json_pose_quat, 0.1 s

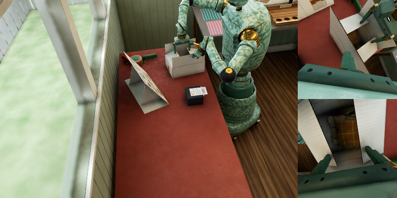R 465 -87 145, 0 0 -100, 99 14 1, 108. L 411 90 204, 35 -49 -80, -59 -77 21, 0. Base. Camera 749 1659 1353, 2 -72 -70, -99 8 -11
{"right": {"position": [0.465, -0.087, 0.145], "rotation": [0.001, 0.657, 0.754, 0.003], "gripper": 0.108}, "left": {"position": [0.411, 0.090, 0.204], "rotation": [0.193, 0.908, -0.274, 0.250], "gripper": 0.000}, "base": [0.000, 0.000, 0.000]}

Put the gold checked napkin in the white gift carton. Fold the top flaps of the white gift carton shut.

{"right": {"position": [0.465, -0.087, 0.139], "rotation": [0.001, 0.654, 0.757, 0.002]}, "left": {"position": [0.412, 0.089, 0.203]}}
